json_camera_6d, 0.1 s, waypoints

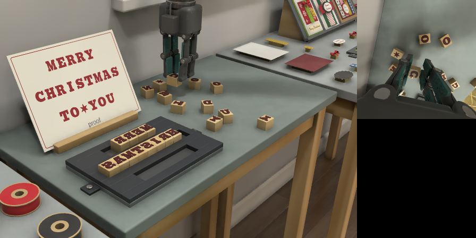R 1 -113 1040, -2 89 45, 82 27 -50, 27. Camera 1195, 2 -89 -45
{"arm": {"position": [0.001, -0.113, 1.040], "rotation": [0.567, -0.357, 0.743, 0.824, 0.271, -0.498], "gripper": 0.027}}

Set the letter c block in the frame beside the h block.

{"arm": {"position": [0.012, -0.090, 0.973], "rotation": [0.558, -0.359, 0.749, 0.830, 0.264, -0.491], "gripper": 0.000}}
